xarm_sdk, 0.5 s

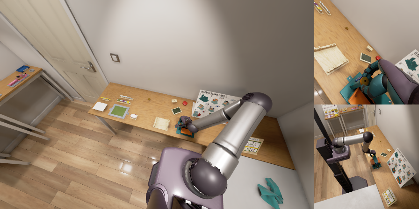R 439 73 937, -1 3 -100, 94 33 0, 21, tips 13 26 125, 23 61 125, 6 63 125, -10 43 56, -22 42 51. Base. Camera 10 172 1822, 53 16 -83, 28 -96 0
arm.set_servo_cartesian([438.7, 73.5, 937.2, 180.0, -1.5, 109.3])
arm.set_gripper_position(185)
arm.move_thumb(13.2, 26.1, 124.6)
arm.move_index(23.5, 61.3, 125.3)
arm.move_middle(5.9, 62.7, 125.0)
arm.move_ring(-9.9, 42.9, 55.6)
arm.move_little(-21.8, 41.9, 50.9)
base.move(0.0, 0.0, 0.0)

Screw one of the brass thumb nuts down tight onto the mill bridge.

arm.set_servo_cartesian([437.7, 72.9, 936.4, 180.1, -0.2, 36.4])
arm.set_gripper_position(63)
arm.move_thumb(17.6, 34.0, 122.6)
arm.move_index(22.8, 61.0, 125.4)
arm.move_middle(6.9, 63.0, 124.8)
arm.move_ring(-9.9, 41.9, 58.8)
arm.move_little(-20.8, 40.9, 52.9)
base.move(0.0, 0.2, 0.0)
